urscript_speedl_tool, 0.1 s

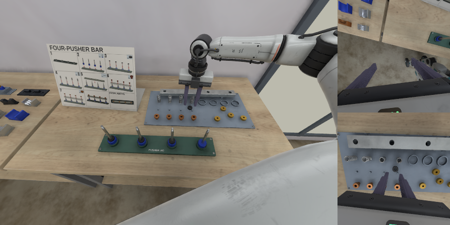R 106 422 418, 0 100 -1, 99 0 -15, 38. L -526 223 74, 0 100 0, 94 0 34, 128. Base. Head -20 50. Camera 480, 0 77 64, 100 0 0

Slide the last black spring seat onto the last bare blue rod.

speedl(in_tool([0.053, 0.016, 0.018, -0.04, 0.00, -0.07]), a=5) # right
rq_move(179) # right
speedl(in_tool([0.000, 0.000, 0.000, 0.00, 0.00, 0.00]), a=5) # left
rq_move(0) # left
set_base([0.000, 0.000, 0.00])
set_head([0.00, 0.00])
